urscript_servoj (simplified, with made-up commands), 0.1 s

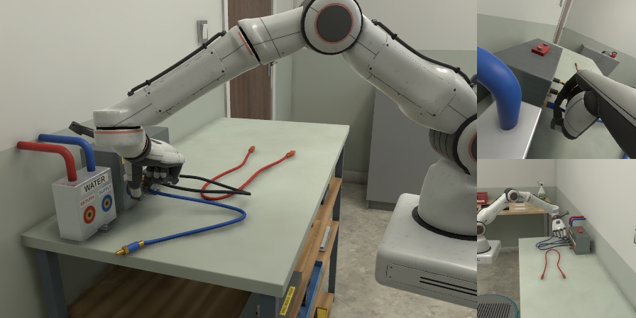R joints -30 47 73 -78 93 113, 729 166 40, 29 -15 -95, 5 -98 17, 0, tips 20 54 154, 26 78 156, 9 64 89, -14 61 80, -31 60 72. Torso joints 490. Base. Camera 83 892 442, 45 -83 -32, -88 -47 -2
servoj([-0.5290, 0.8268, 1.2742, -1.3530, 1.6222, 1.9716])
rq_move(255)
set_thumb([0.020, 0.054, 0.154])
set_index([0.026, 0.078, 0.156])
set_middle([0.009, 0.064, 0.089])
set_ring([-0.014, 0.061, 0.080])
set_little([-0.031, 0.060, 0.072])
set_torso([0.490])
set_base([0.000, 0.000, 0.0000])

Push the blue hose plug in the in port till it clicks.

servoj([-0.5234, 0.8604, 1.2071, -1.3608, 1.6462, 1.9328])
set_thumb([0.029, 0.082, 0.137])
set_index([0.032, 0.050, 0.137])
set_ring([-0.015, 0.061, 0.080])
